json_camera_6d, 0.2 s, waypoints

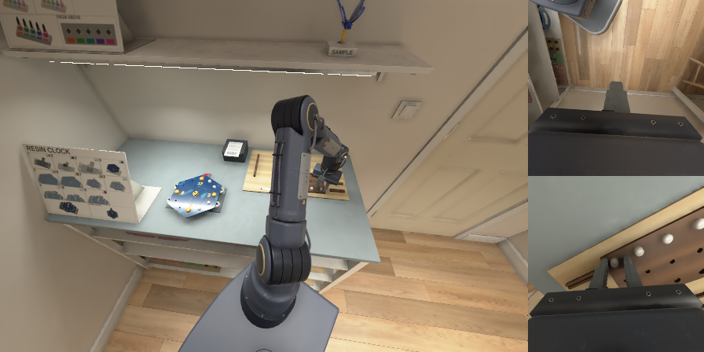R 268 55 825, 0 66 75, -87 -37 32, 26. L -386 487 150, -1 66 75, -13 75 -65, 0. Base. Head -54 49. Camera 687, 0 -66 -75
{"right": {"position": [0.268, 0.055, 0.825], "rotation": [-0.488, 0.655, -0.577, -0.873, -0.366, 0.322], "gripper": 0.026}, "left": {"position": [-0.386, 0.487, 0.150], "rotation": [0.991, 0.103, -0.084, -0.133, 0.746, -0.652], "gripper": 0.000}, "base": [0.000, 0.000, 0.000], "head": [-0.937, 0.847]}

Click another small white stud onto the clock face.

{"right": {"position": [0.268, 0.055, 0.824], "rotation": [-0.488, 0.655, -0.576, -0.873, -0.367, 0.322], "gripper": 0.002}, "left": {"position": [-0.386, 0.487, 0.150], "rotation": [0.991, 0.104, -0.084, -0.133, 0.746, -0.652], "gripper": 0.000}, "base": [0.000, 0.000, 0.000], "head": [-0.935, 0.847]}
